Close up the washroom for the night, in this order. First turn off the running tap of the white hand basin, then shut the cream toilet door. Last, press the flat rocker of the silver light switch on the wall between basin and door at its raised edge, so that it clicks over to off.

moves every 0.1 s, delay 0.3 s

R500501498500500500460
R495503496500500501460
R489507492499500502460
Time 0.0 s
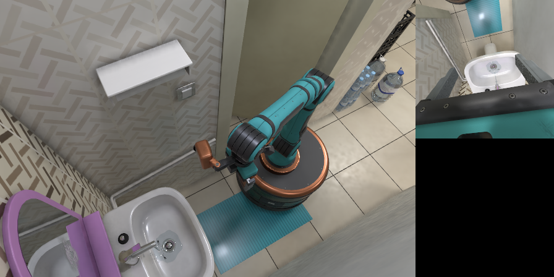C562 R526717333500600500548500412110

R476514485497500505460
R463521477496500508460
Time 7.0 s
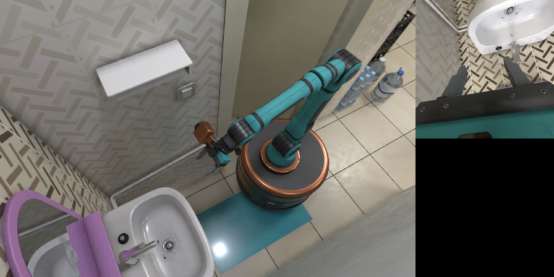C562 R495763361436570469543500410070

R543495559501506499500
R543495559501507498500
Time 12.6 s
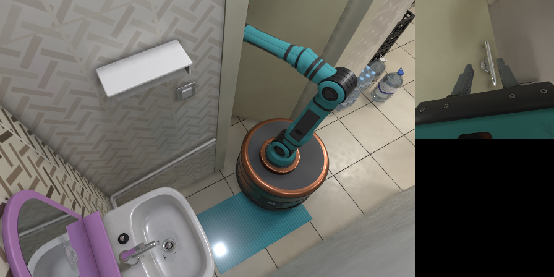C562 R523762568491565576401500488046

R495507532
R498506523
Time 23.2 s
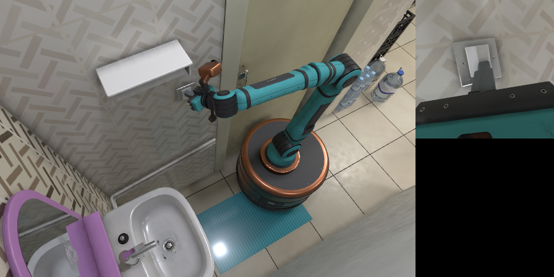C562 R477728426434549558434500425000

R514503470499500499540
R523505456497500497540
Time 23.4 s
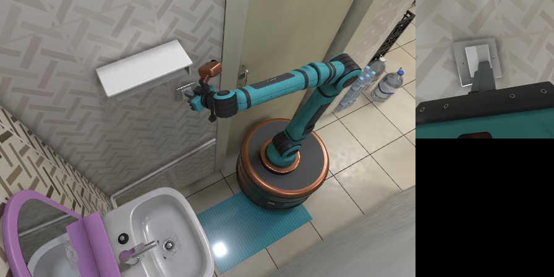C562 R477728426434549558434500425000

R530507446494500493540
R531510444491500489540
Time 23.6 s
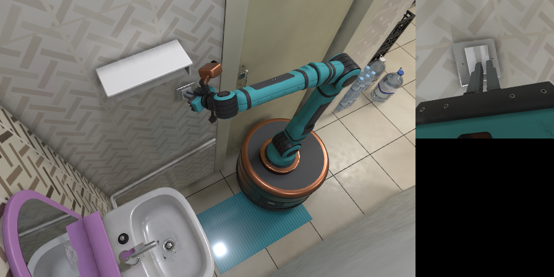C562 R477728425434549558434500425019

R525511452491500488540
R518509464492500490521
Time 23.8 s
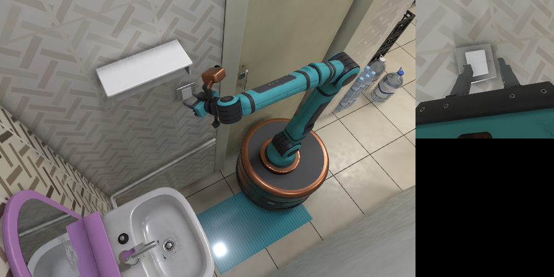C562 R482729417435551557434500425058

R510506479
hold
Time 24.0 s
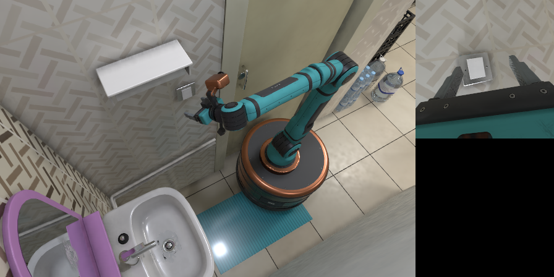C562 R487730408438557554434500425099

hold
hold
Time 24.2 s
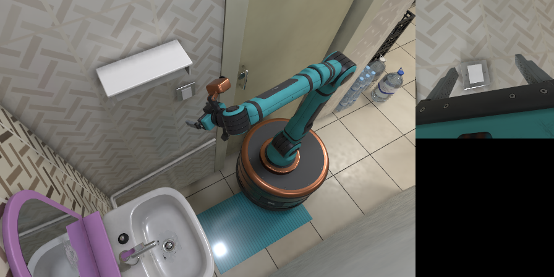C562 R490732403441563552434500425109

R500501498
hold
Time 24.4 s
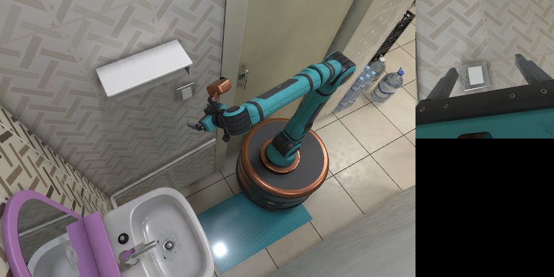C562 R490732402442564551434500425109

R500501498
hold
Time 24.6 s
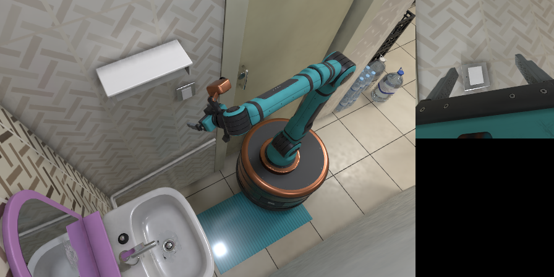C562 R490732402442564551434500425109

hold
hold
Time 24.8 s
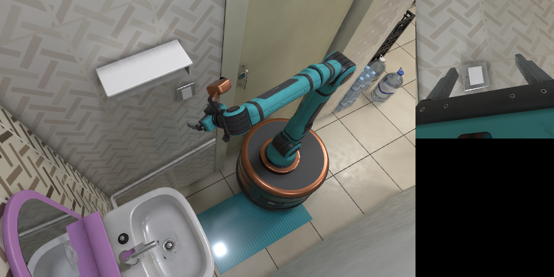C562 R491732402442564551434500425109

hold
hold
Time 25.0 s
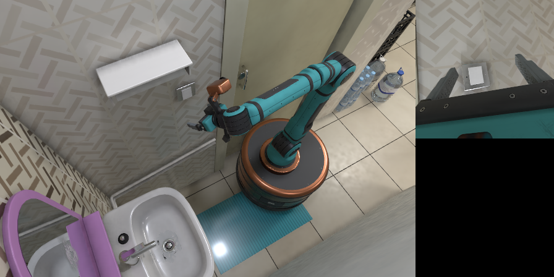C562 R491732402442564551434500425109

hold
hold
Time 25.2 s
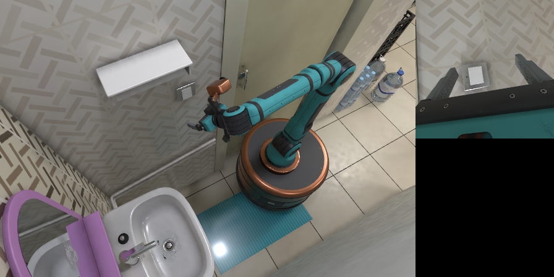C562 R491732402442564551434500425109

hold
hold
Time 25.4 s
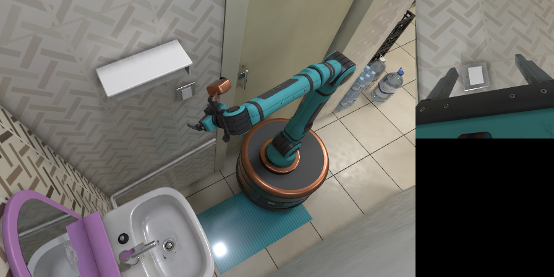C562 R491732402442564551434500425109

hold
hold
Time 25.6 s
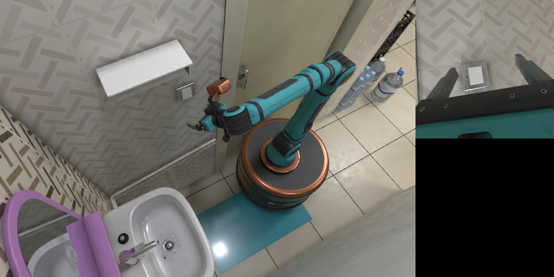C562 R491732402442564551434500425109

hold
hold
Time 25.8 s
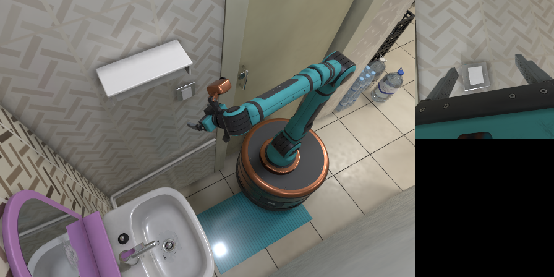C562 R491732402442564551434500425109

done
